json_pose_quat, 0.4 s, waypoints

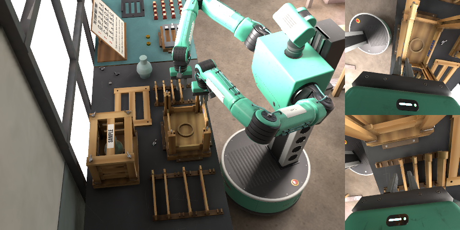R 489 -266 91, 3 13 -99, 96 -26 -1, 28. L 479 -16 232, 0 0 -100, 96 -27 0, 8. Base. Camera 980 956 1472, -21 -60 -77, -93 36 -2
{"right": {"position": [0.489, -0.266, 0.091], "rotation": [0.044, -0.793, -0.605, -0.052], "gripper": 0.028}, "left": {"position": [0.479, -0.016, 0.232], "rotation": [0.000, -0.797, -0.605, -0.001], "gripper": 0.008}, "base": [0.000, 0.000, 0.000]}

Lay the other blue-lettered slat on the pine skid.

{"right": {"position": [0.489, -0.266, 0.090]}, "left": {"position": [0.479, -0.016, 0.126], "gripper": 0.000}}
